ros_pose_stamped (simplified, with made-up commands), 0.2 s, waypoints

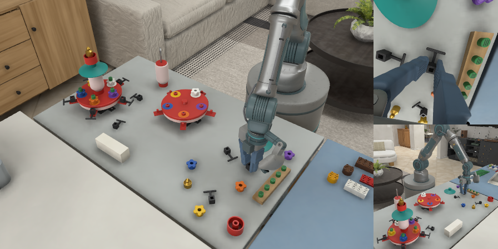R 517 135 772, 0 0 -100, 24 97 0, 17. Base. Camera 1216 465 1640, -56 -49 -67, -64 77 -3
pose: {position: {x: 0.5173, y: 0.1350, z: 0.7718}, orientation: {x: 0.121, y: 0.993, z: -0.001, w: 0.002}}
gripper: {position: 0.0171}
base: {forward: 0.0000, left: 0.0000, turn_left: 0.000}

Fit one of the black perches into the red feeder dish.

pose: {position: {x: 0.5002, y: 0.0994, z: 0.7902}, orientation: {x: 0.192, y: 0.981, z: 0.000, w: 0.001}}
gripper: {position: 0.0000}
base: {forward: 0.0001, left: 0.0001, turn_left: 0.000}
